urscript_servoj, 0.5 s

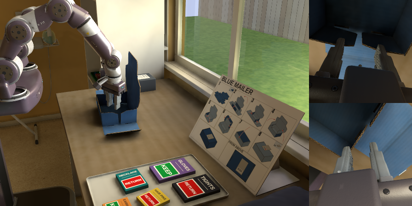R joints 0 27 25 92 19 38 -59, 458 -148 115, -3 20 -98, 69 -70 -16, 32. L joints -11 31 31 83 0 34 -79, 477 111 83, 2 0 -100, -100 0 -2, 54. Torso joints 664. Base. Camera 321 -1429 667, 23 89 -39, 97 -25 -1
servoj([0.0054, 0.4786, 0.4421, 1.6139, 0.3232, 0.6597, -1.0365]) # right
rq_move(169) # right
servoj([-0.1845, 0.5362, 0.5407, 1.4572, 0.0012, 0.5913, -1.3828]) # left
rq_move(109) # left
set_torso([0.664])
set_base([0.000, 0.000, 0.0000])

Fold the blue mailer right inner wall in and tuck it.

servoj([0.2717, 0.6127, 0.3862, 1.4868, 0.3146, 0.7608, -0.7549]) # right
rq_move(234) # right
servoj([-0.1848, 0.5582, 0.5479, 1.4489, 0.0060, 0.5813, -1.3863]) # left
rq_move(104) # left
set_torso([0.663])
set_base([0.000, 0.000, -0.0002])
